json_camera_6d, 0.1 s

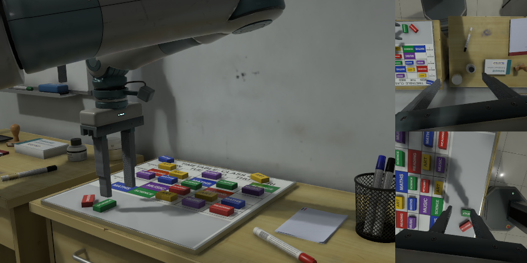R -164 112 917, 3 97 22, -59 20 -78, 56. L -320 -146 1225, 2 98 21, -88 -8 47, 128. Base. Camera 1107, -3 -98 -22
{"right": {"position": [-0.164, 0.112, 0.917], "rotation": [0.808, 0.102, -0.580, -0.588, 0.197, -0.785], "gripper": 0.056}, "left": {"position": [-0.320, -0.146, 1.225], "rotation": [-0.476, 0.200, -0.857, -0.879, -0.082, 0.469], "gripper": 0.128}, "base": [0.000, 0.000, 0.000]}

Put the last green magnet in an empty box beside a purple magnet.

{"right": {"position": [-0.192, 0.124, 0.908], "rotation": [0.806, 0.107, -0.582, -0.591, 0.189, -0.784], "gripper": 0.056}, "left": {"position": [-0.320, -0.146, 1.225], "rotation": [-0.476, 0.199, -0.857, -0.879, -0.082, 0.469], "gripper": 0.128}, "base": [0.000, 0.000, 0.000]}
